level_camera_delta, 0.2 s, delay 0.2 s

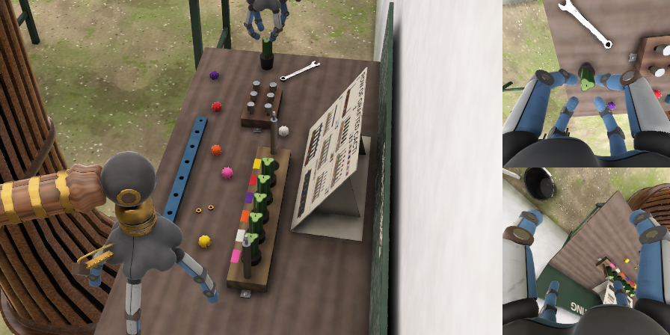R -195 948 646, 0 100 0, 17 0 99, 195, tips 0 -110 179, 109 0 179, 0 109 179, -109 0 179. L 32 1182 1838, 0 100 0, 50 0 -87, 54, tips 0 36 179, 36 0 179, 0 -37 179, -37 0 179. Base. Camera 1328, -1 71 71, 100 2 0

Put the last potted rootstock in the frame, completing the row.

R500500500 L500549499500500500501t500500500i500500500m500500500r500500500 B500500500
